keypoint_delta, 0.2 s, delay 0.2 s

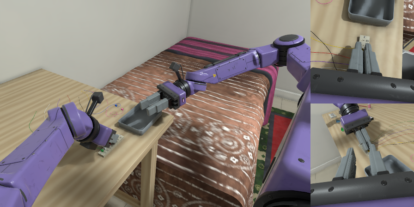R -6 383 564, -80 19 -56, -58 0 82, 30. L -111 458 502, 33 73 60, 87 1 -50, 7. Camera 486, 3 54 84, 100 -5 0

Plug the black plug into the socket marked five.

R436487567524552500519551495 L500498500509501495490500506
